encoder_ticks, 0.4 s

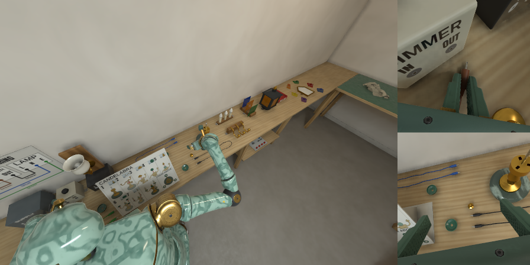R joints -41 58 83 120 119 -103 31, 337 -555 306, 64 1 -77, 1 -100 -1, 110. L joints 29 48 -31 93 89 -69 -14, 524 279 16, 37 -46 -81, -77 -63 0, 11. Torso joints 319. Base. Camera -97 -286 1048, 52 -35 -78, -56 -83 -1
1582,2713,2987,3417,3400,876,2401,110,2381,2595,1698,3112,3066,1262,1886,11,319,0,0,2048

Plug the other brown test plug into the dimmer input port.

1582,2713,2988,3417,3401,876,2402,110,2359,2652,1729,3246,2995,1243,2121,0,319,0,0,2048
